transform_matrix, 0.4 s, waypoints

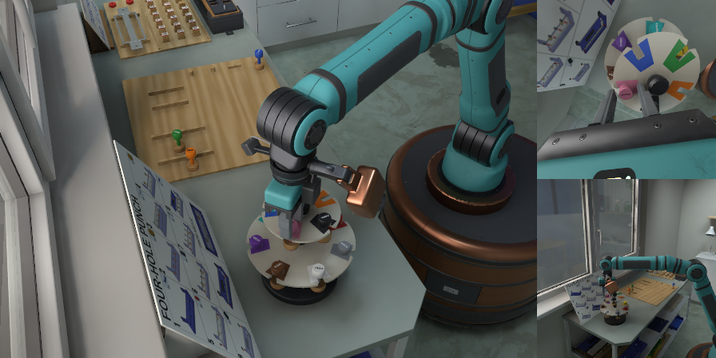R 802 366 209, 0 0 -100, -72 -70 0, 37. Camera 1050 970 956, -23 -68 -70, -94 35 -2
matrix: 0.699 -0.715 0.001 0.802 -0.715 -0.699 0.002 0.366 -0.001 -0.002 -1.000 0.209; gripper: 0.037

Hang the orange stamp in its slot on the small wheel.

matrix: 0.699 -0.715 -0.008 0.805 -0.715 -0.699 -0.003 0.352 -0.003 0.008 -1.000 0.234
